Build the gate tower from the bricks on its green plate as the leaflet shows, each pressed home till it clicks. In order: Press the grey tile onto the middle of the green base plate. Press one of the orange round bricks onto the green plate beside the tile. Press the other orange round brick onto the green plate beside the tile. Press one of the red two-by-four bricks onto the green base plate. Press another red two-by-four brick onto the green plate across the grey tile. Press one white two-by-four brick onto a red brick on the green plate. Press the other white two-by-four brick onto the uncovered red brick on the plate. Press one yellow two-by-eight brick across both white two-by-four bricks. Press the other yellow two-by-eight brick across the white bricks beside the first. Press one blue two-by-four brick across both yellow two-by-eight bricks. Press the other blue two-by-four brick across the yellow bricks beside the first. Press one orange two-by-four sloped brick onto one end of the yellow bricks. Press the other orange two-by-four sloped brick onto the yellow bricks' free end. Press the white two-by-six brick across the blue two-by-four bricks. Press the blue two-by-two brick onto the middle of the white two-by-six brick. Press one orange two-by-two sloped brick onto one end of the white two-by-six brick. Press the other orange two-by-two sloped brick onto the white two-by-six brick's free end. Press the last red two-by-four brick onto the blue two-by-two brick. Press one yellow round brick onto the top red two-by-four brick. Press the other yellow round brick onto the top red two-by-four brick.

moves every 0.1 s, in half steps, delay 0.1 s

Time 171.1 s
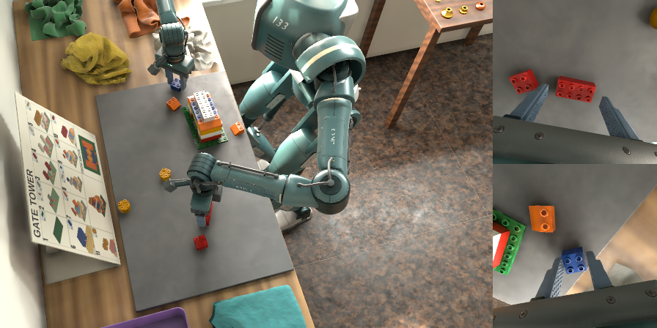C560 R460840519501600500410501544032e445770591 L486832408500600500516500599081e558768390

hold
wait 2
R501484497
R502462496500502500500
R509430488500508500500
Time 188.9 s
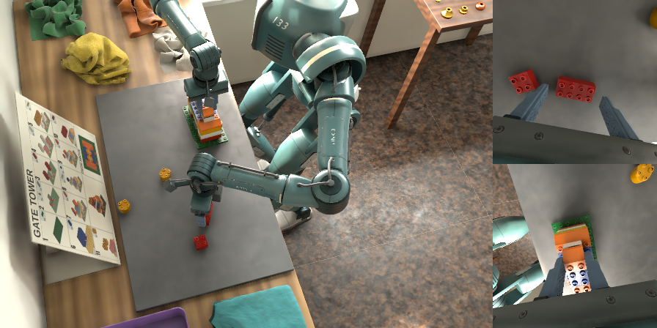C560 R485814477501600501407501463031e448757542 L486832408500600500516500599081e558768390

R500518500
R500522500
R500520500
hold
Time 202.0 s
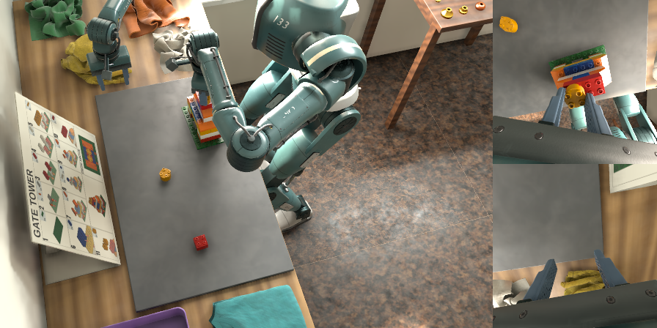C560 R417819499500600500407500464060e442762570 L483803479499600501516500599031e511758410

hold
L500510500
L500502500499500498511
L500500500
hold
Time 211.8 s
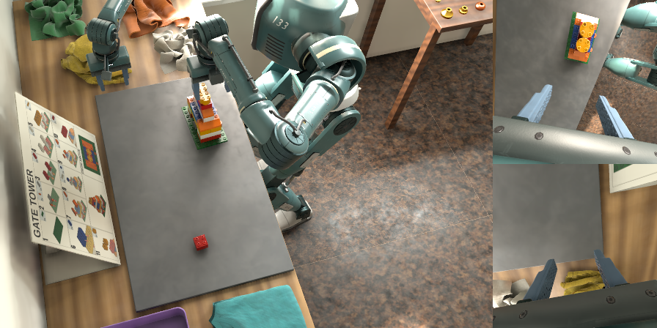C560 R417820499500600500407500464060e442763570 L489775462500600500593500536070e529739401

hold
hold
hold
hold
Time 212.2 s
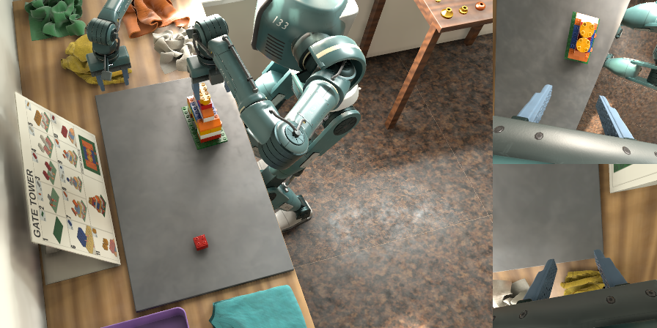C560 R417820499500600500407500464060e442763570 L489775462500600500593500536070e529739401

done
